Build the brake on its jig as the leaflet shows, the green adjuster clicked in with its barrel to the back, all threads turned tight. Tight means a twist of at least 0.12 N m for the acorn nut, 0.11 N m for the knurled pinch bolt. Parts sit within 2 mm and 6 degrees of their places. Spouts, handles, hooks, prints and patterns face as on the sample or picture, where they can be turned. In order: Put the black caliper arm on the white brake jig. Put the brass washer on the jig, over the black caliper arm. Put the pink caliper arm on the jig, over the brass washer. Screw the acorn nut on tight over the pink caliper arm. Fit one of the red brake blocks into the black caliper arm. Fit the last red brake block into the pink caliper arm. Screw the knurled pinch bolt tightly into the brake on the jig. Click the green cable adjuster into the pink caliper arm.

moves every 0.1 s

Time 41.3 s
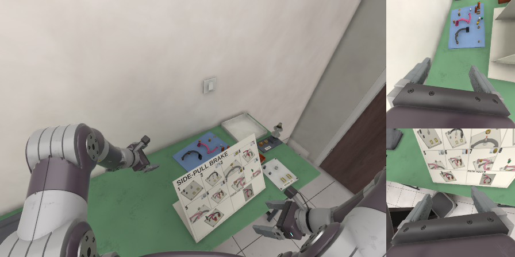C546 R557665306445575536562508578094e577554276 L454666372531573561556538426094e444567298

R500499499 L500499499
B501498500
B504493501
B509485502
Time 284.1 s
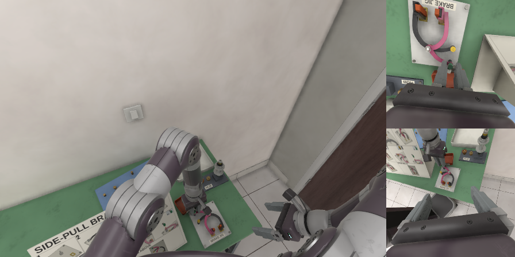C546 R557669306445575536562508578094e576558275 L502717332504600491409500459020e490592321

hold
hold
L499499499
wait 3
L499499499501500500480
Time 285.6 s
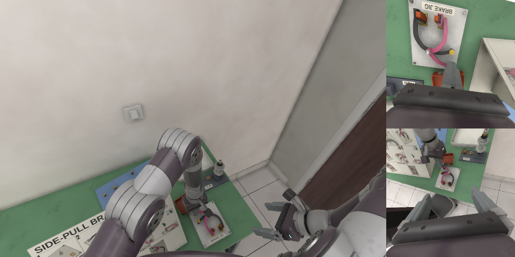C546 R557669306445575536562508578094e576558276 L503716330503600492409500459000e491591320

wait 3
L499500499
hold
L499500499
L499500499
hold
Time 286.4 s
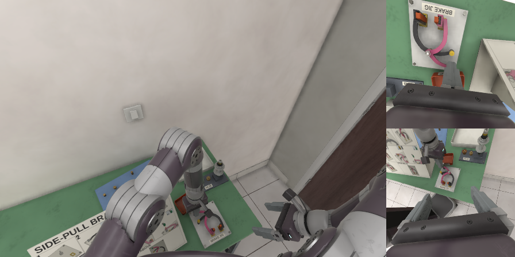C546 R557669306445575536562508578094e576558276 L503716330503600492409499459000e492592320

L499501499
hold
L499501499
L499501499499500500500
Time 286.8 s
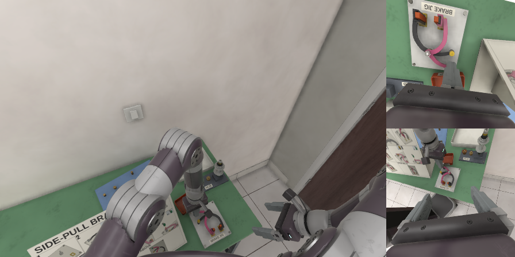C546 R557669306445575536562508578094e576558276 L503717330503600491409499459000e492592320

hold
L499499499500500500500
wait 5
L499500499
hold
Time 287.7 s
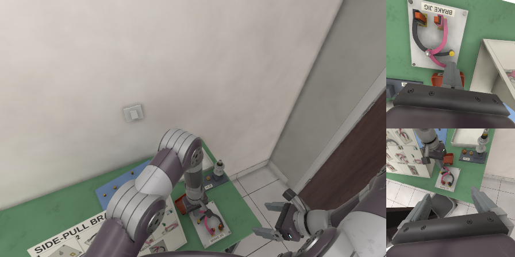C546 R557669306445575536562508578094e576558276 L503717330503600491409499459000e492592320

L498501499
L498502499
L499503499
hold
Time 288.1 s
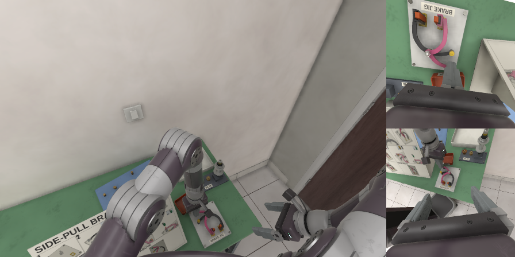C546 R557669306445575536562508578094e576558276 L503717330503600491409499459000e492592320

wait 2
L499504499
hold
L498505499499499500500
L498506499
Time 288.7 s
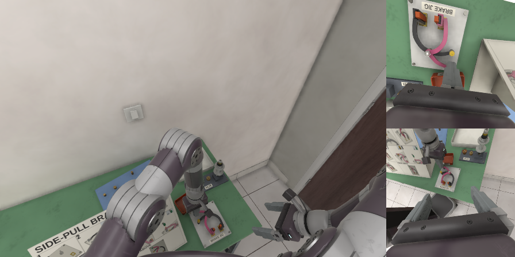C546 R557669306445575536562508578094e576558276 L503717330503600491409499458000e492593321

L498507499500499499500
L498508499500498499500
hold
hold
